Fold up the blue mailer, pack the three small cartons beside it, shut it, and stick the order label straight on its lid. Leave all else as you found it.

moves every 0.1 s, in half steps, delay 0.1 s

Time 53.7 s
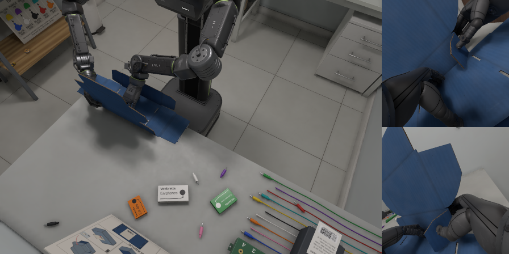C560 R416721408580536453449500414032t513518604i518564605m503562605r489562602l477563592e383665508 L444732409499600497551503586081t513511602i517411604m503410605r489410602l476413586e519657400

R452494519510500515500t500496500m500502500r500502500l500503500 Lm501502502
R430494541510500515500t500498500m500504500r500504500l500504500 Lt502496501
R416496567506500513500t500499500m500503500r500503500l500504500
R421500593500504512500i500499500m500503500e479458573 Lm501503503
R447506608492508509500i500498500
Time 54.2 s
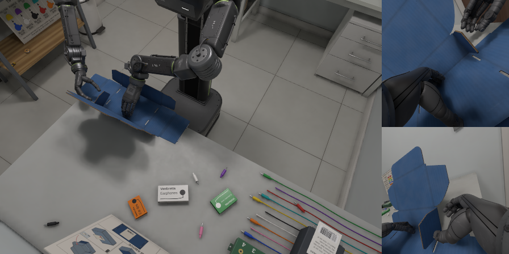C560 R403720418576545454449499414044t513512604i518569605m503567605r489567602l477569592e379656516 L444732409499600497551503586081t513511602i517411604m503410605r489410602l476413586e519657400

R490512619482512511500
R528516624472518512500
R554518630465522512500
R569520632463526513500e527528605
R574522632462528515500e526524579
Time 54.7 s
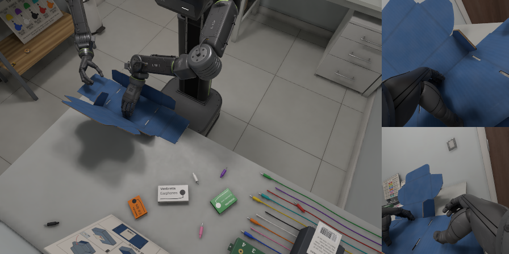C560 R407723443567541438440480422043t513511604i518568605m503567605r490568602l477570592e381661540 L444732409499600497550503586081t513510602i517411604m503410605r489410602l476413586e519657400

R578524630463528513500
R587524622471522511500
R592522608480516507500
R573516574
hold
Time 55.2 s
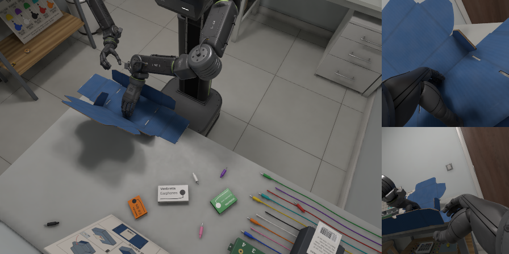C560 R423726466554532422432462437043t513511604i518567605m503567605r490568602l477570592e386665550 L444732409499600497550503586081t513510602i517411604m503410605r489410602l476413586e519657400

hold
R506502501498500499500 Lm501504502
hold
hold
hold
hold
